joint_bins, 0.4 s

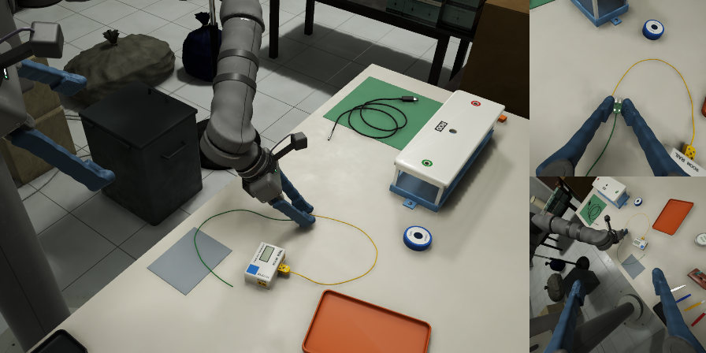R joints 72 13 -32 99 -143 137 -31, 490 27 400, -3 63 -78, 82 -42 -37, 124. L joints 86 52 -118 105 -164 86 90, 577 391 19, 43 41 -81, 69 -72 0, 14. Camera 975 -219 784, -47 57 -67, 77 64 1

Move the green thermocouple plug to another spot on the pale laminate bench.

128 128 128 128 128 128 128 255 131 112 130 135 129 179 157 1
